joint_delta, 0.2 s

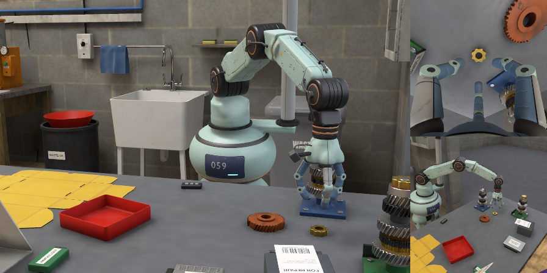R joints -31 55 54 -4 65 -160, 559 341 96, 0 -1 -100, -98 -22 1, 58, tips 0 -37 146, 32 19 146, -32 18 146. Torso joints 287. Base. Camera 1669 333 487, -95 -24 -22, -24 97 -1

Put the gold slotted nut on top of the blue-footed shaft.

R501509506499482498501t500500500i500500500m500500500 B500500500
